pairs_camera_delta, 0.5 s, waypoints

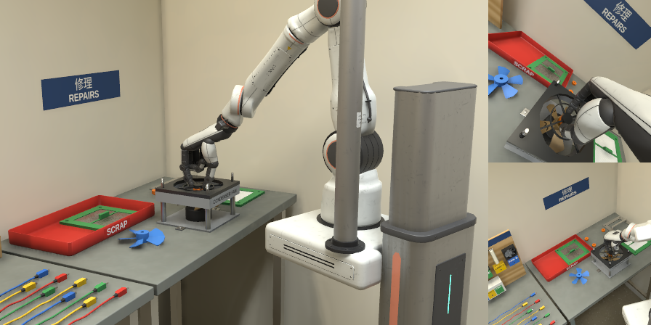R -137 61 1902, -4 97 24, -89 -14 43, 13, tips 22 42 177, 22 90 178, 9 62 106, -14 57 94, -30 55 84. Base. Camera 605, 0 -97 -23

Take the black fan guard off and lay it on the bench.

position x=+0 y=-28 z=-6 grip=-13 thumb thumb_x=+1 thumb_y=+14 thumb_z=-4 index index_x=+2 index_y=-18 index_z=-5 middle middle_x=+0 middle_y=+0 middle_z=-8 ring ring_x=+0 ring_y=+0 ring_z=-8 little little_x=+1 little_y=+2 little_z=-7 | base forward=+0 left=+0 turn_left=+0.0
